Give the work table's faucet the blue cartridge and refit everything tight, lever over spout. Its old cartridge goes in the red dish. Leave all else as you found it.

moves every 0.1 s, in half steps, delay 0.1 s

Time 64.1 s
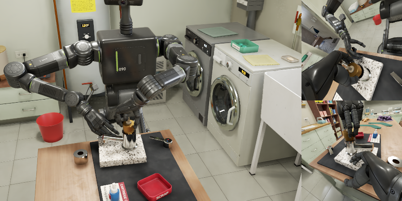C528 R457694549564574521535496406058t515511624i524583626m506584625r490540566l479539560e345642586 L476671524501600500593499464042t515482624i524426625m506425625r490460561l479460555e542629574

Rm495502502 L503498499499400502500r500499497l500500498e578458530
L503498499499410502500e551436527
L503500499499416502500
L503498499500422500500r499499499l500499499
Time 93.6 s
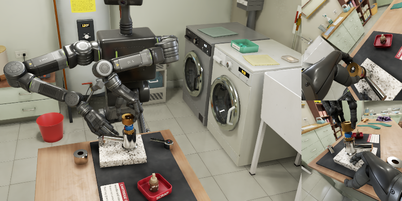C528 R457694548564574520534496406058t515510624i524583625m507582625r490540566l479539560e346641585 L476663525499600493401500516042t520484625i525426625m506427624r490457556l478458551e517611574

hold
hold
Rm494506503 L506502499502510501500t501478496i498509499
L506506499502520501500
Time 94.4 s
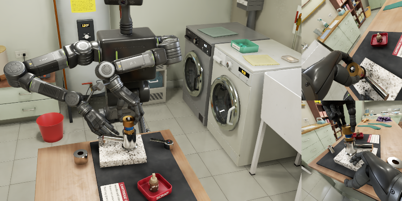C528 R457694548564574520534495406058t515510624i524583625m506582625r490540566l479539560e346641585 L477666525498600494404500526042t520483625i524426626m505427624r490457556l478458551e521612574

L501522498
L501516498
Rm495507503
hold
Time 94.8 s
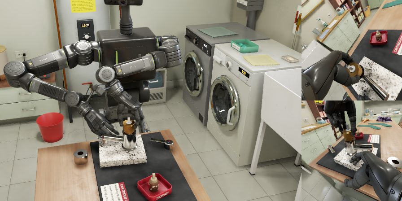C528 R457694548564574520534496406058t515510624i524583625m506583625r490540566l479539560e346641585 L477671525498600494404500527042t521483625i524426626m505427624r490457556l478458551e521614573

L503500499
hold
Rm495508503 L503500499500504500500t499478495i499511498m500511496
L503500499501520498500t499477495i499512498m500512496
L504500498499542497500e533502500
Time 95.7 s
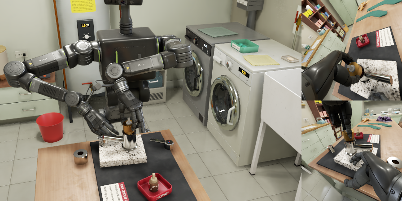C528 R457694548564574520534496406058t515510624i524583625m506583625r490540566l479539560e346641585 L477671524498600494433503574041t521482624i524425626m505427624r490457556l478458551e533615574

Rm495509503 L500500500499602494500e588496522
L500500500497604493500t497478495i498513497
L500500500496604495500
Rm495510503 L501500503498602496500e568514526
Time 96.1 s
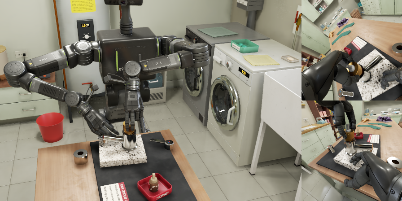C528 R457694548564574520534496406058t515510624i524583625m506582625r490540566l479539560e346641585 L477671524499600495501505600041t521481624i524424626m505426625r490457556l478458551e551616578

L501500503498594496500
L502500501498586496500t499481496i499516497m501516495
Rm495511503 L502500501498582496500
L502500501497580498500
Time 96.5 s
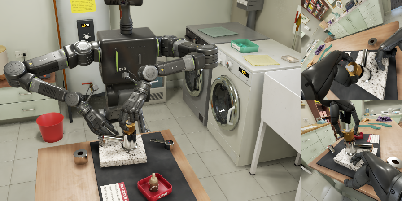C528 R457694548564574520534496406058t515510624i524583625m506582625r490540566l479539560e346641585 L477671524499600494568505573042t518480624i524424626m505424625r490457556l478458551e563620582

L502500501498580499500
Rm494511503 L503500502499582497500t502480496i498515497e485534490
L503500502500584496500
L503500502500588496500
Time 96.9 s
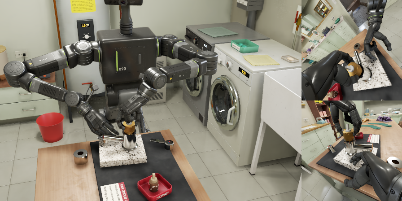C528 R457694548564574520534496406058t515510624i524583625m506583625r490540566l479539560e346641585 L477671524499600494596503529042t517481624i524424626m506424626r490457556l478458551e562626581

Rm494512502 L503500502500596496500t504480496m500516494
L503500502500602496500e409506469
L502500504500602496500
L504500505500592493500t502489498i499507499m500508498e388472475
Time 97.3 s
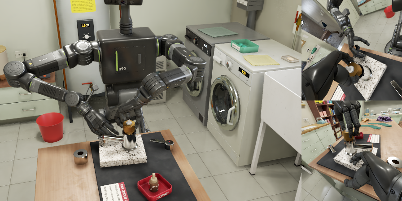C528 R457694548564574520534496406058t515510624i524583625m507583625r490540566l479539560e346641585 L477671524498600493592500462042t518482624i524425625m505426625r490457556l478458551e548631576

Rm494511503 L505500503500572496500t499499500i500499500m500499501
L508498503500546496500t499499500i500498501m500497501
L506500502501522498500t500500499i501497500m501497500
L504500500503496499500t501500500i500497500m501498500
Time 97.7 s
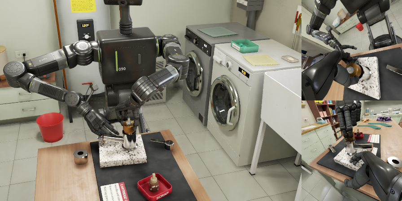C528 R457694548564574520534496406058t515510624i524583625m506584625r490540566l479539560e346641585 L477671524498600494566497425046t517484625i524424626m505424626r490457556l478458551e529627572

L501500498502470501500t501502500i500497500m500497500
L501500498501442503500t500508500i500492500m500492500r500502503l500501503e581502511
L504500498501418506500t498507500i500494500r500503504
L504500498503402507500t498504500m501496500r500502506l501502506
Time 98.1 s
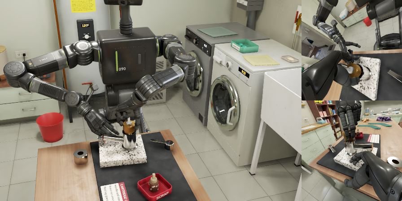C528 R457694548564574520534496406058t515510624i524583625m506584625r490540566l479539560e346641585 L477671525499600494584498446057t517489624i524417626m505417626r490458558l478459552e537628573

L503500499503396507500l500501503e602488533
Rm494511503 L501500498502400508500
L501498498502408508500r500500502l500500502e559448530
L501498498502416508500r500500502e533424526
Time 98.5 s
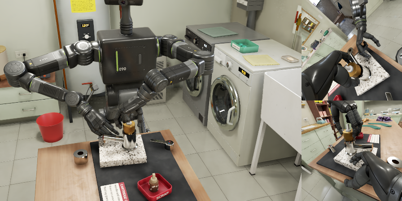C528 R457694548564574520534496406058t515510624i524583625m506584625r490540566l479539560e346641585 L477671525499600494599502516061t516491625i524416626m506415626r490460563l478460556e558625579

L501498498501422506500r500500502
L501500498501430506500r500500502l501500501
L502500497501434506500l501500501
Rm493511503 L502502497503432507500e485468502
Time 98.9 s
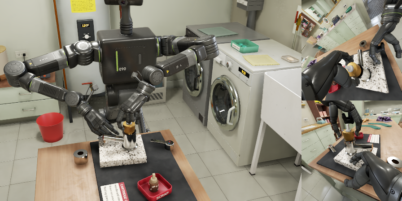C528 R457694548564574520534496406059t515510624i524583625m506584625r490540566l479539560e346641585 L477671525499600494576505565061t516491625i524416626m506415626r490460565l479460558e561609584

L502502497504430505500l500500501e491510492
L502502497502426504500e482522484
L503500495501414506500
Rm494510502 L502498497501402506500
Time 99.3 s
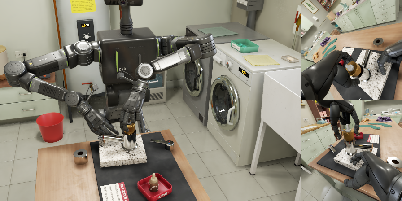C528 R457694548564574520534495406059t515510624i524583625m506584625r490540566l479539560e346641585 L477671525499600495533506594061t516491625i524416626m506415626r490460566l479460559e558607583

L500498496501398506500
L500500496503396507500e413490476
L502500497503396507500e413514473
L503500495502398504500e424558471
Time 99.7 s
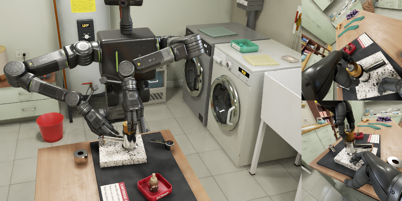C528 R457694548564574520534496406059t515510624i524583625m506584625r490540566l479539560e346641585 L477671525498600494453504588061t516491625i524416626m506415626r490460566l479460559e539607577

L504504498504398505500e424572474
L504506500506402506500t499497500i500503500m500504500
L503500499502420504500t499495500i500504500m500505500
L501502498503444502500i500504500m500505500
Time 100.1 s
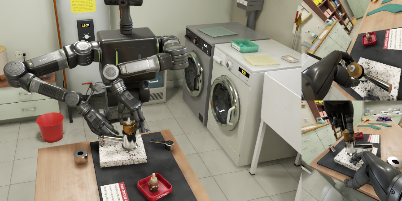C528 R457694548564574520534496406059t515510624i524583625m506584625r490540566l479539560e346641585 L477671525498600494410501544058t515490625i524417626m506417626r490460566l479460559e528617573

L502502494508470498500t500496500i500505500m500505500
Rm494509503 L501502491514492497500t500496500i500505500m500505500
L500502493t500496500i500505500m500506500
L500500496503506499500t500496500i500506500m500506500
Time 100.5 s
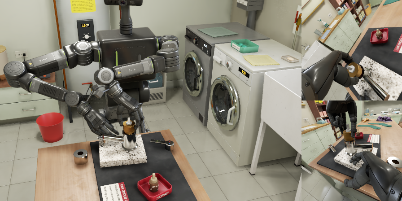C528 R457694548564574520534496406059t515510624i524583625m506584625r490540566l479539560e346641585 L477671524500600500403500526046t515485625i524423626m506424626r490460566l479460559e519619573

L502500497500522500500t501500500i500502500m500501500
L502502497502546501500t501491499i499505499m500505498r500500499l500500499
L502502497502574501500t501482497i499509498m500509497r500500497l500500497e560482502
L502500497499594502500t501477495i499512497m500511496l501500497
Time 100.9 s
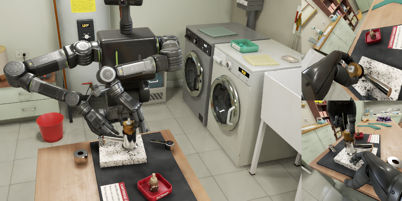C528 R457694548564574520534496406059t515510624i524583625m506584625r490540566l479539560e346641585 L477671524500600501412500547043t515483625i524424626m506425625r490460565l478460559e522619573

Rm495509503 L501500498499602502500r500500497
L501500498502602501500t501477495i499513498m500513497r500500497l501499498e591512513
L501500498502600501500l500500498
L501500498499602502500r500500497l500500498
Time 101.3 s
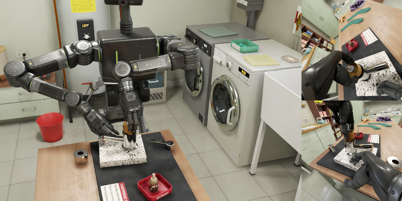C528 R457694548564574520534496406058t515510624i524583625m506583625r490540566l479539560e346641585 L477671524500600501466499594042t515482624i524425625m506426625r490460561l479460555e541617575

L500500500499602502500m500513496l500500498
L500500500502600501500r500499497l500499498
L500500500502596501500e549522519
L500500500501592503500
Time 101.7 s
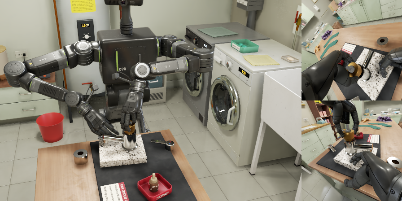C528 R457694548564574520534496406058t515510624i524583625m506583625r490540566l479539560e346641585 L477671524501600500538499592042t515482624i525425626m506426626r490459558l479459553e557622579

L500500500501588503500i498513497r499499499l500499498
L500498500502588501500
Rm494510502 L503500499502588501500
L503500499502590501500r500499499
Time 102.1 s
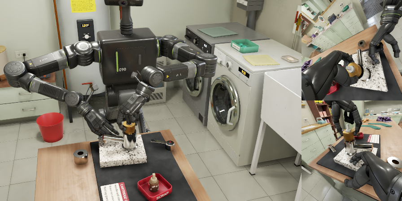C528 R457694548564574520534496406058t515510624i524583625m506583625r490540566l479539560e345641585 L477671524501600500586500551042t514482624i524425625m506426626r490458557l478458551e561628581

Rm494510502 L502500501502592501500e446516478
L503500499500598500500
L503498499500602500500
L502500501500602500500e384474470
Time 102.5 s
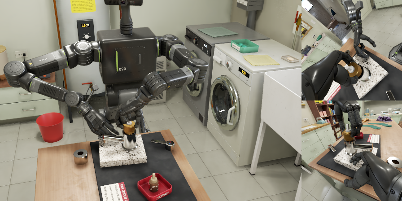C528 R457694548564574520534496406058t515510624i524583625m506583625r490540566l479539560e346641585 L477671524500600500599500485042t514482624i524425625m506426626r490458556l478458551e550633576

L502500501500594500500t502483497i499509499m500509498e376458479
L503498499500576500500t501495500i500502500m500502500
Rm494510503 L504498500500556500500t500501500i500499500m500499500
L504500500498530499500i500498500m500498500
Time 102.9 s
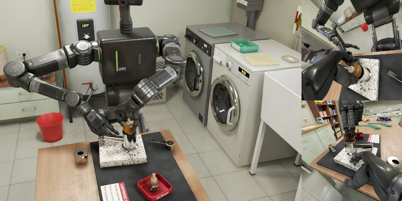C528 R457694548564574520534496406058t515510624i524583625m506584625r490540566l479539560e346641585 L476671524499600501569501427045t515484625i524425626m506426626r490458556l478458551e521627572

Lt499500500i500498500m500498500
L506500499499502497500t499501500i500497500m500497500
L504500498t500504500i500494500m500494500r500501502l500501501
L502500497500500500500t500507500i500492500m500492500r500501504l500501504
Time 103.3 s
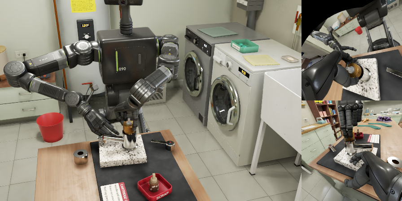C528 R457694548564574520534496406058t515510624i524583625m506584625r490540566l479539560e346641585 L477671524500600500565500424049t514486625i524422626m506422626r490458556l478458551e519627572

Lt501505500l501502506
Lr500501506l500500504
L504502498500494500500l500500503
L504502498500476500500r500501504
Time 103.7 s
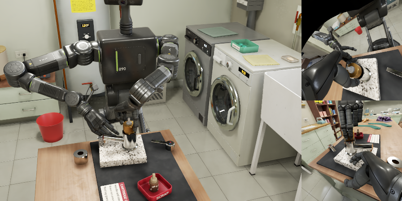C528 R457694548564574520534496406059t515510624i524583625m506584625r490540566l479539560e346641585 L477671524500600500566500424061t515492625i524415626m506416626r490459562l478460556e518627572

L504500498500452500500r500500502l500500502
L504500498500430500500r500500502e615508509
L504500498502414501500l501500501
L503500499502404501500
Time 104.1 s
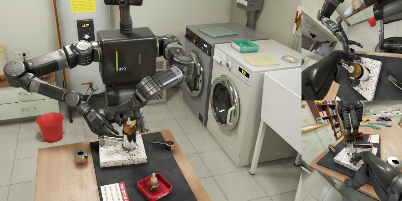C528 R457694548564574520534496406058t515510624i524583625m506584625r490540566l479539560e346641585 L477671524501600500589499455062t515492625i524415626m506415626r490460566l478460558e535629573

L501498498499400502500l501501501e603484532
L501498498499402502500
L501498498501408503500e557442529
L501500498501414503500
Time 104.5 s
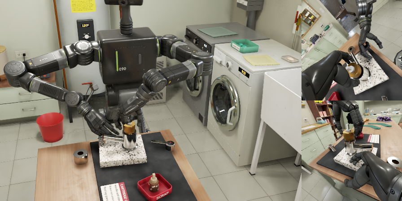C528 R457694548564574520534496406058t515510624i524583625m506584625r490540566l479539560e346641585 L477671524501600500597499524062t515492625i524415626m506415626r490460566l479461559e556626578

L501500498499420502500
Rm494509502 L501502498500422500500e493422515
L502500497502424501500
L502500497502424501500t500499500e479470499
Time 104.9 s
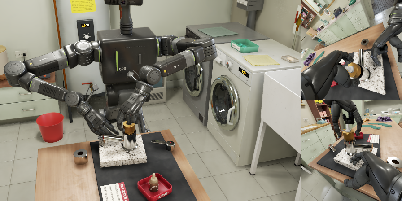C528 R457694548564574520534496406059t515510624i524583625m506584625r490540566l479539560e346641585 L477671524501600500568500573062t515492625i524415626m506415626r490460566l479461559e559611582

L504500498502418501500e476512485
L502500497500408500500
L503500495500400500500
L500500496500398500500
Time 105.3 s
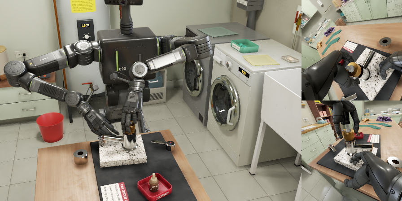C528 R457694548564574520534496406059t515510624i524583625m506584625r490540566l479539560e346641585 L477671524500600501513499599061t515491625i524415626m506415626r490460566l479461559e554608581

Rm494508503 L502500497500398500500
L502500497501396498500e415538470
L502500497501396498500e415568470
L503504499503396499500
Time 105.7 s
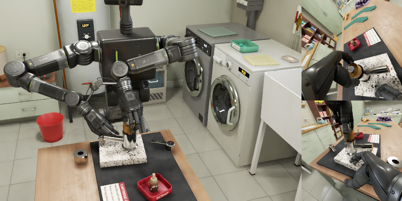C528 R457694548564574520534496406059t515510624i524583625m506584625r490540566l479539560e346641585 L477671524500600499435500576061t515491625i524415626m506415626r490460566l479461559e533613574

L503502499503404499500t500497500i499504500m501505500
L502504501503424499500t500496500
L503502499502448501500i500504500m500506500
L504502498500476500500t500496500i500505500m500506500
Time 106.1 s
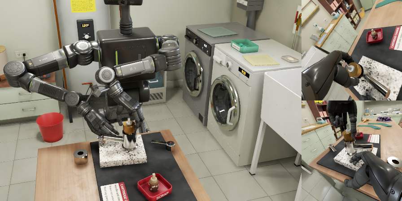C528 R457694548564574520534496406059t515510624i524583625m506584625r490540566l479539560e346641585 L477671524500600500405500532054t515488625i523418626m507420626r490460566l479461559e521618573

Li500505500m500506500
Lt500496500i500505500m500506500
L502502497500508500500t500496500i500506500m500501500
L502502497500528500500t500496500i500501500m500500499
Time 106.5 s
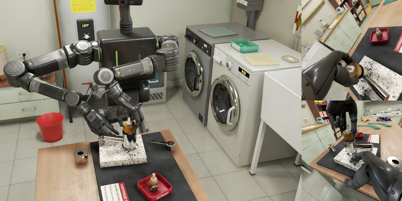C528 R457694548564574520534496406058t515510624i524583625m506584625r490540566l479539560e346641585 L477671524500600500404500527046t515485625i524424626m506425626r490460566l479461559e518619573

L502502497502552501500t500494499i500504499m500505498r500500499
Rm494508502 L502502497502576501500t500486497i499508498m500510497r500500497l500500498e566482504
L502502497500594500500t501478495i499513497m500514496
L501500498499602502500t501478495i499512498r500500497l501500497e593506509
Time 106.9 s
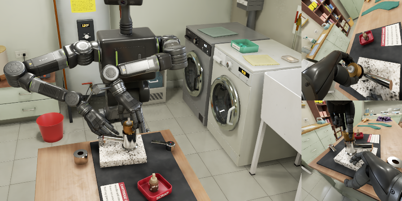C528 R457694548564574520534496406059t515510624i524583625m506584625r490540566l479539560e346641585 L477671524501600500430500571042t516483624i524425625m506426625r490460564l479461558e532616573

Rm494507503 L501500498501602503500t501477495i499512498m500513497r500500497
L501500498502602501500r500500497l501499498
L501500498500602500500r500500497l500500498
L500500500500602500500e578518526
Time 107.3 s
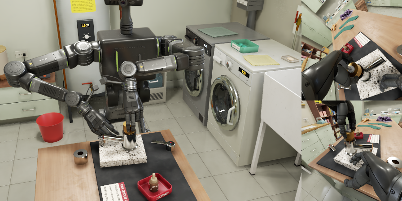C528 R457694548564574520534496406058t515510624i524583625m506583625r490540566l479539560e346641585 L477671524500600500488500599042t516483624i524425625m506426626r490460561l479460555e546618576

L500500500502600501500r500499497l500500498
L501500498502596501500
L503500499501592503500r500499498l500499498
L503500499501588503500
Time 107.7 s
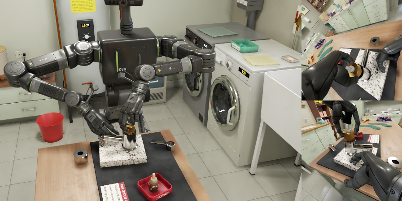C528 R457694548564574520534496406058t515510624i524583625m506583625r490540566l479539560e346641585 L477671524501600500556500583042t516482624i524425625m506426626r490459558l479460553e559623580

L503500499502586501500r499499499
L503500499502586501500l500499499
L503500499500590500500e460528482
L503500499500594500500r500499499l500499499e442512475
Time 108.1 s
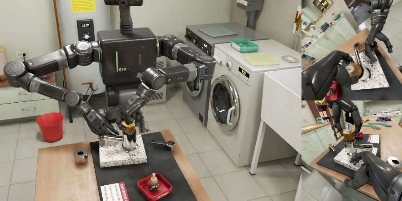C528 R457694548564574520534496406058t515510624i524583625m506583625r490540566l479539560e346641585 L477671524500600500594500534042t516482624i524425625m506426626r490458557l478459552e560631580

L503500499500598500500
L503500499500602500500
Rm493508502 L503500499501602498500e377468470
L503500499501592498500t500486498i499507499m500508498
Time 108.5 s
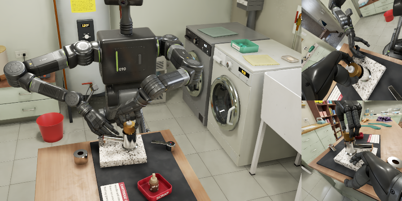C528 R457694548564574520534496406058t515510624i524583625m506583625r490540566l479539560e346641585 L477672524499600500593501463042t516483624i524425625m506426626r490458556l478458551e544633574

L504500498498574499500t500497500i500501500m500501500
L506498499500550500500t500501500i500499500m500499500
Rm494508503 L506500499500524500500i500498500m500498500
L506500499498500499500t499501500i500498500m500498500
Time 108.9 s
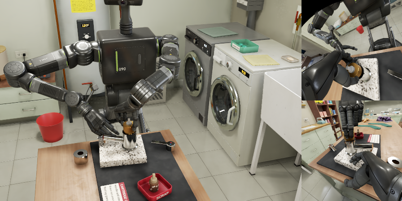C528 R457694548564574520534496406059t515510624i524583625m506584625r490540566l479539560e346641585 L476671524499600501566501425046t516485625i524424625m506425626r490458556l478458551e520628572

L505500496498474499500t499502500i500497500m500497500e558500498
L504500498500450500500t499506500i500493500m500492500r500501502l500501502
L504502498502426501500t500506500i500493500m500492500r500501504l501502503
L503500499502410501500m500494499l501502505e621506517
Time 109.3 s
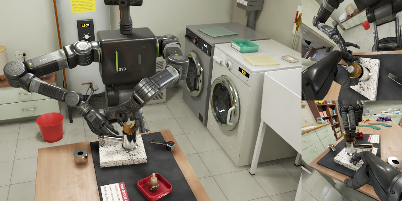C528 R457694548564574520534496406058t515510624i524583625m506584625r490540566l479539560e346641585 L477671524500600500582500443056t515489625i524418626m506419626r490459557l478459552e529628572

L503500499500402500500r500501506
L503498499499400502500
L501500498499402502500r500501505l500500502e580468531
L501498498501408503500r500500502e555436530
